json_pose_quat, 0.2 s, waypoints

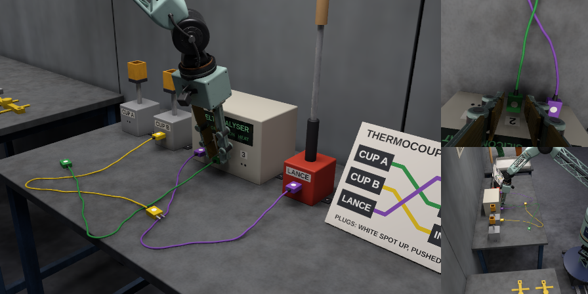R 495 -850 72, 21 -16 -96, 59 81 0, 38. Base. Camera -662 -993 585, 91 11 -39, 11 -99 0
{"arm": {"position": [0.495, -0.850, 0.072], "rotation": [0.127, 0.305, 0.943, -0.042], "gripper": 0.038}, "base": [0.000, 0.000, 0.000]}

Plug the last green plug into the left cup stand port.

{"arm": {"position": [0.483, -0.835, 0.085], "rotation": [0.128, 0.289, 0.948, -0.040]}}
